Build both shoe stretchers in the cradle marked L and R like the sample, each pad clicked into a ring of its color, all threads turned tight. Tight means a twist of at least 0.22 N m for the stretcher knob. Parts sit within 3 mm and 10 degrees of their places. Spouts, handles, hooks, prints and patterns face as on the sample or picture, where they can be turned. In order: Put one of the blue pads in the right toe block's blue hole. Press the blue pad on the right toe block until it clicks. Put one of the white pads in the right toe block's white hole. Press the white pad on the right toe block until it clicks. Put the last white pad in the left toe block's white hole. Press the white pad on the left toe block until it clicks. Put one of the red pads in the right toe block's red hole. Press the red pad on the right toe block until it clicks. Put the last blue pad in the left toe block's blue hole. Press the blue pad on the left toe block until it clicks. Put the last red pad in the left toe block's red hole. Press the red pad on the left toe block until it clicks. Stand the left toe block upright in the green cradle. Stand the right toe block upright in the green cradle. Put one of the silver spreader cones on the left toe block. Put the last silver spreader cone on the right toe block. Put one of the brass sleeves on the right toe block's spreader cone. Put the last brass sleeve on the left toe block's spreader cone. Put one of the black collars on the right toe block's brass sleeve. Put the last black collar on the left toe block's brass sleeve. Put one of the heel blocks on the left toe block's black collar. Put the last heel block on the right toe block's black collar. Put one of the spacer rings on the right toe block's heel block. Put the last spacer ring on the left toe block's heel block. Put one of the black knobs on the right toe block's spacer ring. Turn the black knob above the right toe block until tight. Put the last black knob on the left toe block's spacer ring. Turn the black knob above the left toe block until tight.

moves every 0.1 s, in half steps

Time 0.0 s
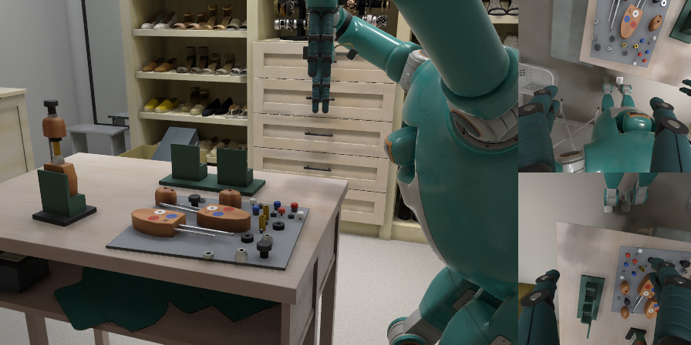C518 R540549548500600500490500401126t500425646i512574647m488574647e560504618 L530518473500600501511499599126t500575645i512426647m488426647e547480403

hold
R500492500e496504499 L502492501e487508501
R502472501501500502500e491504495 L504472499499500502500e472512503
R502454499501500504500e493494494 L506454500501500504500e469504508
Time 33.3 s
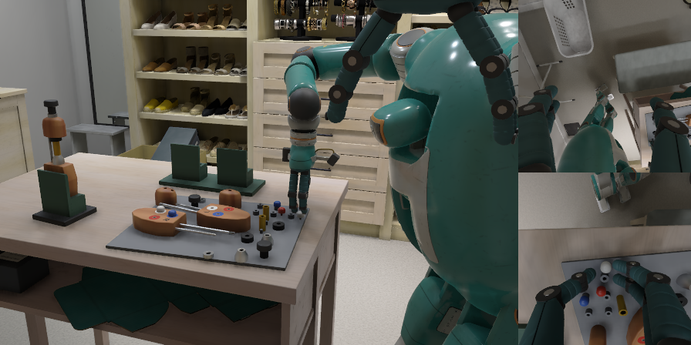C518 R528604514500600501472501404023t500479645i512519647m488519647e536529586 L538518355500600500414500551126t500575645i512426647m488426647e603490334

R500524500500500500500
R500518500
hold
R500502500
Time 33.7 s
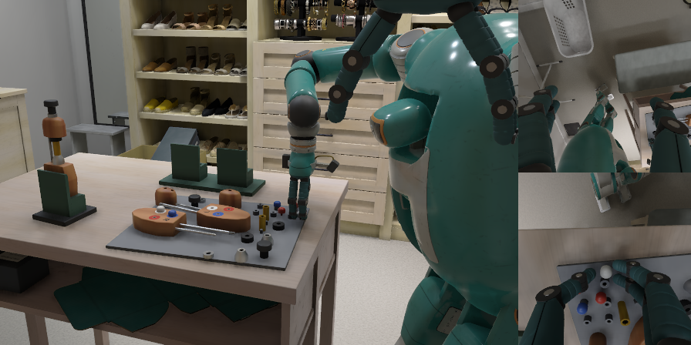C518 R528607514500600501473501404023t500479645i512519647m488519647e536532585 L538518355500600500414500551126t500575645i512426647m488426647e603490334

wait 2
Rt500505500i500494499m500494499
hold
Rt500505500i500494500m500494500
Rt500505500i500495500m500495500
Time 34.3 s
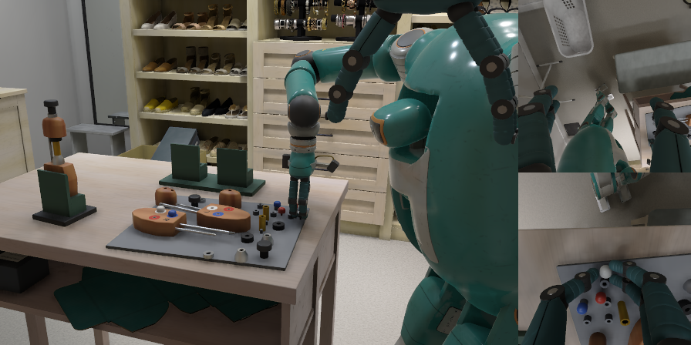C518 R528607514500600501473501404013t500484645i512514647m488514647e536532585 L538518355500600500414500551126t500575645i512426647m488426647e603490334

Rt500505500i500496500m500495500
Rt500500499i500495500m500499500
Rt500503499i500498499m500497499
Rt500507497i500496498m500495498
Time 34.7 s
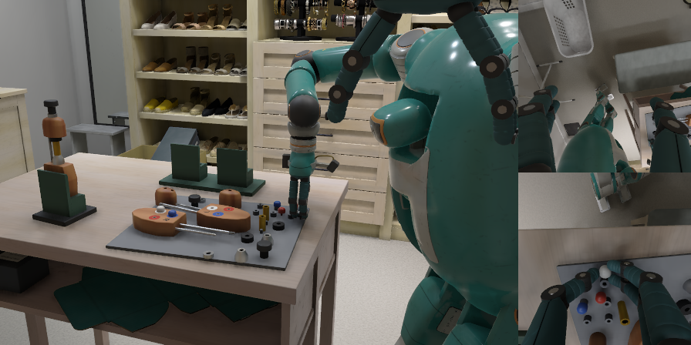C518 R528607514500600501473501404010t500484646i512512647m488512647e536531585 L538518355500600500414500551126t500575645i512426647m488426647e603490334

Rt500510496i500495497m500493497
Rt500507497i500496498m500495498
Rt500507498i500495499m500494498
hold
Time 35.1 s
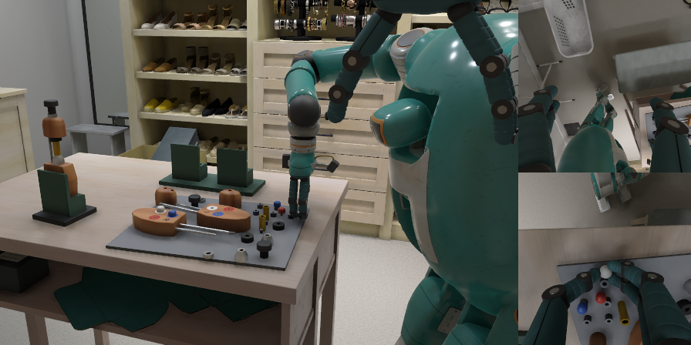C518 R528607514500600501473501404009t500486645i512512646m488512647e536531585 L538518355500600500414500551126t500575645i512426647m488426647e603490334

Ri500495498
Rt500508497i500494498
hold
R500496500
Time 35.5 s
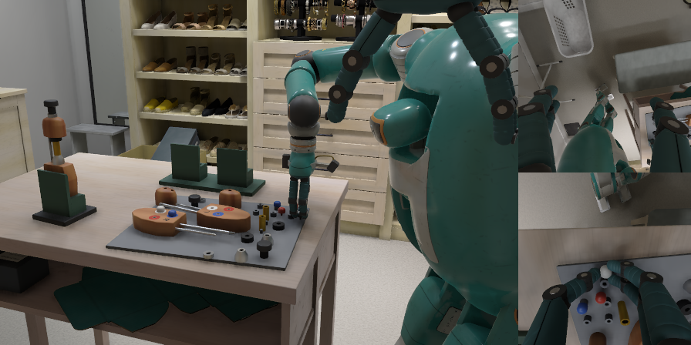C518 R528607514500600501473501404009t500486646i512511647m488512647e536531585 L538518355500600500414500551126t500575645i512426647m488426647e603490334

R500486500m500493498
R498472499m500493497
R498460499500498500500t500509496i500494497
R486454498
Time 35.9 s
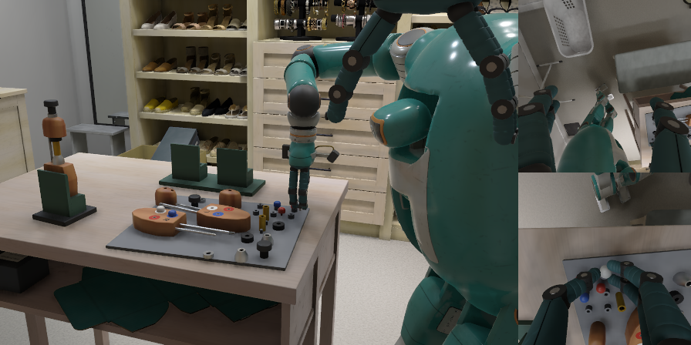C518 R527601514500600501473501404008t500486645i512511647m488511647e536528586 L538518355500600500414500551126t500575645i512426647m488426647e603490334

R464454496500500500500
R437462495m500493497
R421472495
R411482492t500509496i500493497m500492497
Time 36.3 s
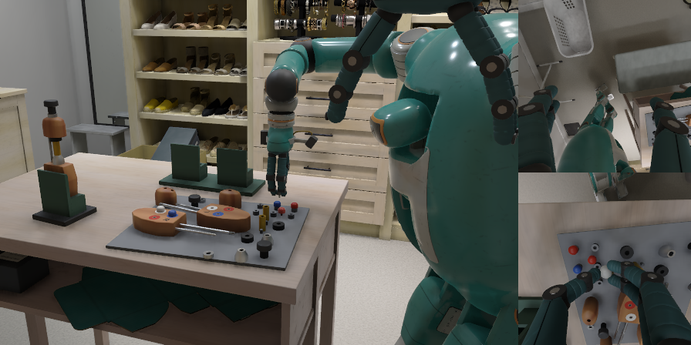C518 R513593513500600501473501404008t500486645i512511646m488512647e533523584 L538518355500600500414500551126t500575645i512426647m488426647e603490334

R405488493e474492472
R403494492e474494468
R405500493
R407504493
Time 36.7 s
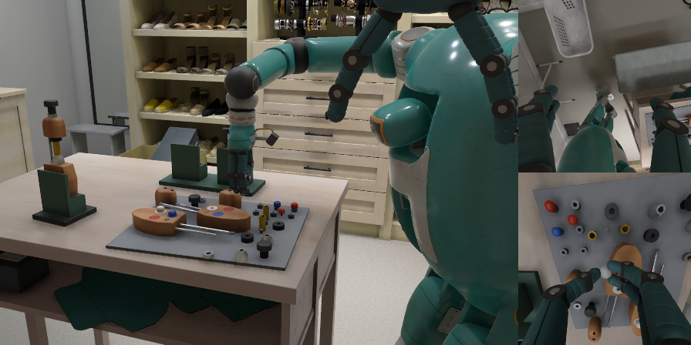C518 R491592512501600501473501404008t500486645i512511646m488512647e527523577 L538518355500600500414500551126t500575645i512426647m488426647e603490334

R410510494
R425512494
R445512495
R465510499
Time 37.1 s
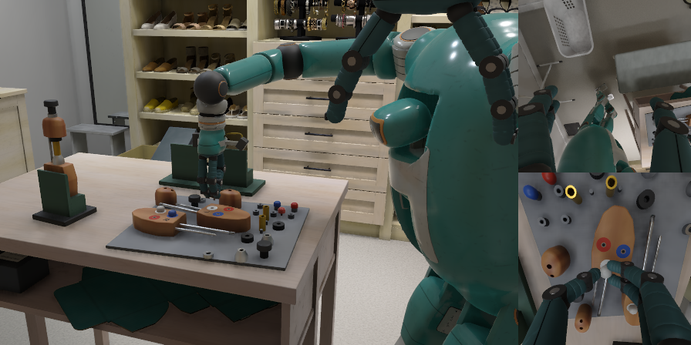C518 R477595511501600501473502404008t500486645i512511646m488512647e522525568 L538519355500600500414500551126t500575645i512426647m488426647e603490334

R484506500
R494504500
R496502499499500502500
hold
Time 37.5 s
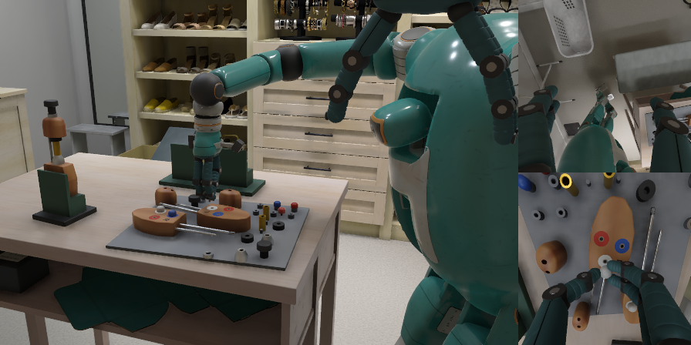C518 R475595511500600501473501404008t500486645i512511646m488512647e522526567 L538518355500600500414500551126t500575645i512426647m488426647e603490334

hold
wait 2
R502502501
R504504501
R504506499
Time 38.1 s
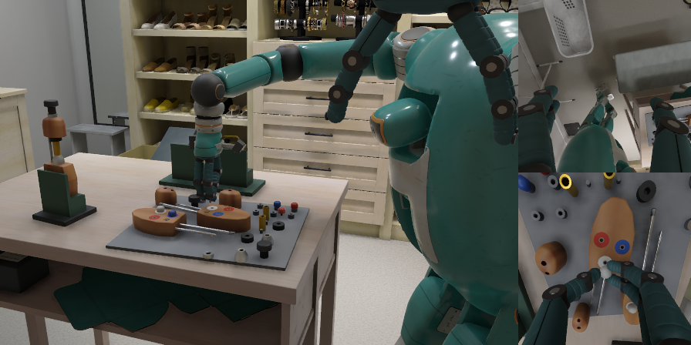C518 R475596511500600501473501404008t500486645i512511646m488512647e522526567 L538518355500600500414500551126t500575645i512426647m488426647e603490334

R504508499
R504510499
R504510501
R502510501
